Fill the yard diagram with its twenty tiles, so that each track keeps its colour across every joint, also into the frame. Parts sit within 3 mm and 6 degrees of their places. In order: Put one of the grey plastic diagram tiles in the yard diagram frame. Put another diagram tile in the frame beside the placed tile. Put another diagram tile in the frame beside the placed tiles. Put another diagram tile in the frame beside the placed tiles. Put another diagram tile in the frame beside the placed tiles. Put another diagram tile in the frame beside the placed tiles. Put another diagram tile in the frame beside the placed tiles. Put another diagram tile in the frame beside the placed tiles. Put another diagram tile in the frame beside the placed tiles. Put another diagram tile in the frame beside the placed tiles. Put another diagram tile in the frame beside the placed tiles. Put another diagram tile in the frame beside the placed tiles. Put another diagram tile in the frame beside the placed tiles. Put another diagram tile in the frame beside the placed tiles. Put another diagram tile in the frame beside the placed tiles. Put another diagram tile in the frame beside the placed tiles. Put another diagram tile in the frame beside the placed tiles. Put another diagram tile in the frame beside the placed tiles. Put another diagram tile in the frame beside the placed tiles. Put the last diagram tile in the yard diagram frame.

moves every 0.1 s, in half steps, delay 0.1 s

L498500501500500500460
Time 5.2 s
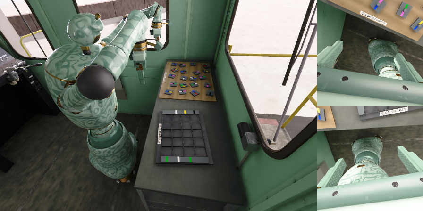C544 R477592395500600500502500400110e455553327 L493604503499600501501501400110e441570547

R497500493500502500500 L498498501500500500460
R496504482500506500500 L500498500500500500460
R494508461500514500500 L499498498500500500460
R491514439500524500500 L499500498500500500465
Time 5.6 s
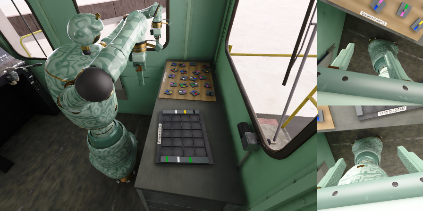C544 R476593392500600500498500400110e454553326 L493604503499600501501501400050e441570547

R489518420500530500500
R488520407500534500500
R488520403500536500500
R487520401500536500500
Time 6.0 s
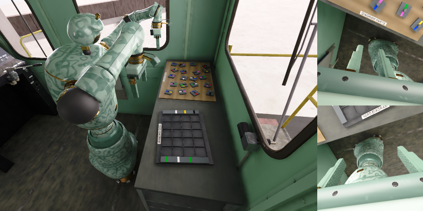C544 R475596377500600500479500402110e447559312 L493604503499600500501500400031e442570547

R485522402498536501500
R485522402498536501500
R488522407498534501500
R489520415498532501500
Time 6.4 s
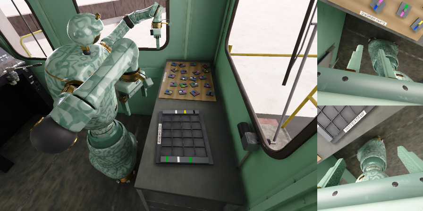C544 R472602354500600500451500413110e433569299 L493604503499600500501500400031e441570547

R491514434498526501500
R494508457500516500500
R497504477500508500500
hold
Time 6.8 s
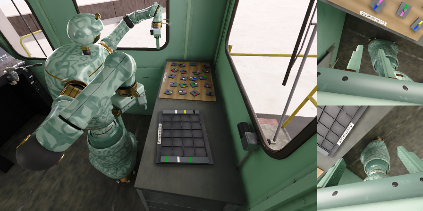C544 R470605341500600501438501422110e424577292 L493604503499600501501501400031e441570547

R499498498
hold
R500498500
hold
hold
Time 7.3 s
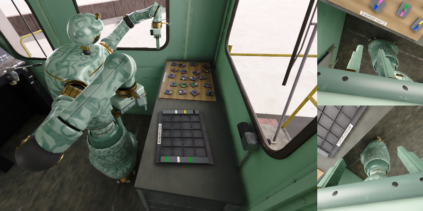C544 R470605341500600500437500422110e424577292 L493604503499600501501501400031e442570547

B502501496
B506502490
B510503484
B514504478
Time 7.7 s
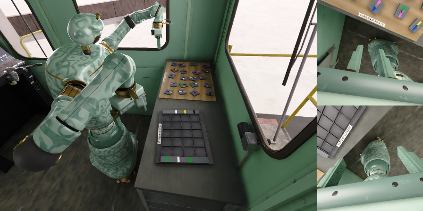C544 R470605340500600500436500423110e423577292 L496604501499600501499501400031e444570547

B518505472
B521505466
B523506463
B524507460
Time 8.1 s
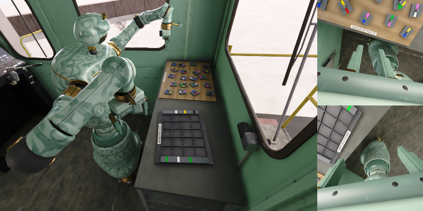C544 R470605335500600500430500428110e419577291 L508604494499600501492500400031e461570543

B526507457
B527507456
B527507456
B526507457
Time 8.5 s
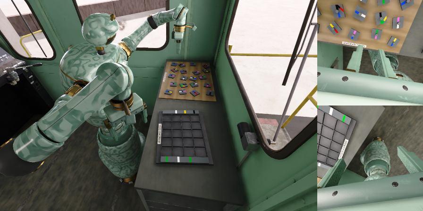C544 R469605326500600500421500439110e413577289 L529604478499600501478501403031e486570535

B525506459
B523506462
B521506466
B518505471
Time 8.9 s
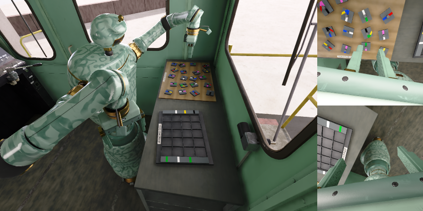C544 R467605319500600500415500448110e407577289 L543604464499600501467501405031e509570523

B515504476
B511503482
B507502488
hold
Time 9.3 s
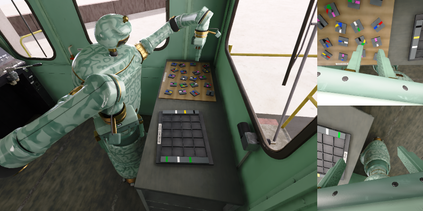C544 R466605314500600501411500455110e404577289 L553604453499600501460501408031e523570515

hold
hold
hold
hold
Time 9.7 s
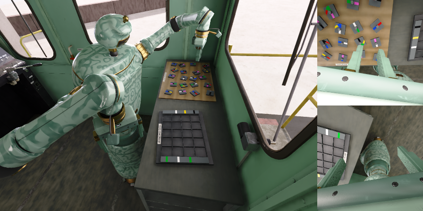C544 R465605314500600500411500455110e403577289 L553604452500600501460501408031e524570514

L501500502500498500500
L512506512496490502500
L535516530490476502500e499534522
L559532559485456505500e495554537
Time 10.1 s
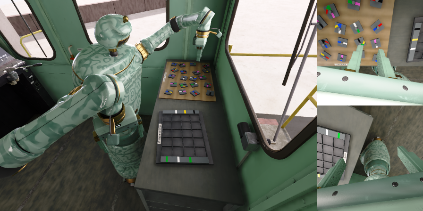C544 R465605314500600500411500455110e403577289 L555605454499600499465499407031e524571515

L578552597483438505500e481570556
L584570640485420506500e468576566
Re502502499 L573584682492408506500e451576572
L552590717499400507500e433566571
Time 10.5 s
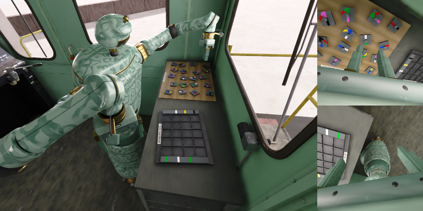C544 R465605314500600501411500455110e403577289 L571617477498599487514487402031e521585525

L518584739508400508500e422548567
L485570740514408507500
L464550712518420505500
L458530667517438504500
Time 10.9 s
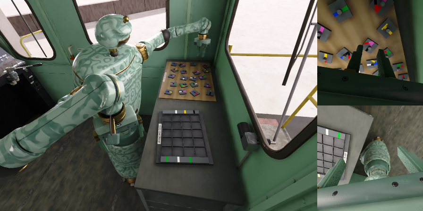C544 R466605314500600500411500455110e403578289 L573634526500600492574495433031e506596540

L465514609513462501500
L482504549509482500500
L495500513e495494502
L500498500
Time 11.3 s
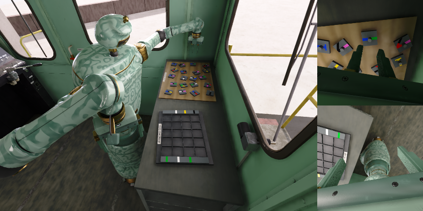C544 R465605314500600500411500455110e403578289 L568637545500600499588500453031e497597545

hold
hold
hold
hold
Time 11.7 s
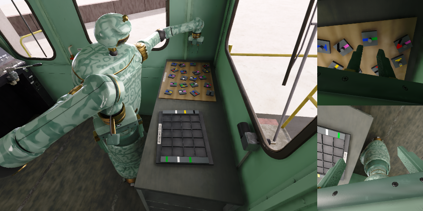C544 R465605314500600500411500455110e403577289 L568637546500600500588500453031e497596545

L499496498
hold
hold
hold
L496530495
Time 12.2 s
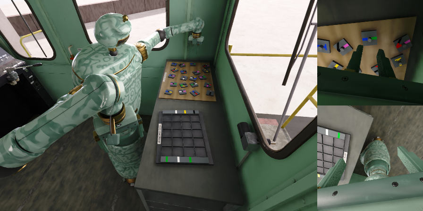C544 R466605314500600500411500455110e403577289 L568636545500600500588500453031e497596545

L493564490
L494580492497500499500
L497576497
L498548501
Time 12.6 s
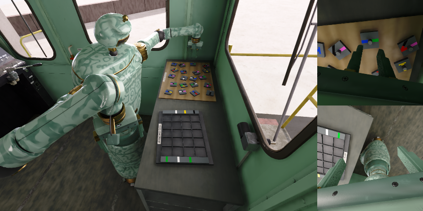C544 R466605314500600500411500455110e403577289 L567647544500600500588500453031e495597546

L500516500
L500500500
hold
L500500500
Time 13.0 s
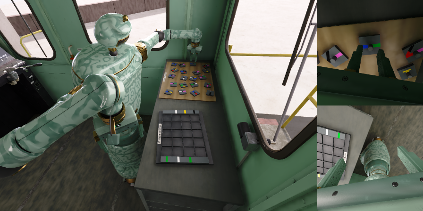C544 R465605314500600500411500455110e403577289 L567654544500600499588499453031e495598546

L499512498
L498522496
L499524498
L500520500
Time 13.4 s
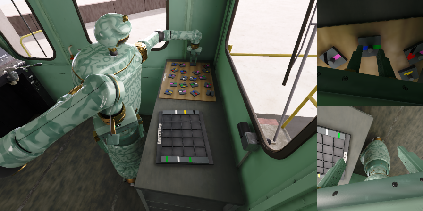C544 R466605314500600500411500455110e403577289 L567657543500600499588499453031e495598546

L500512500
hold
hold
L498498501500500500469
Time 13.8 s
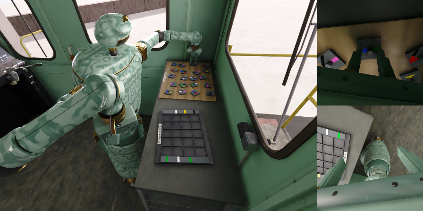C544 R466605314500600500411500455110e403577289 L567659543500600499588499453031e495598546

hold
hold
hold
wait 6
L498488501
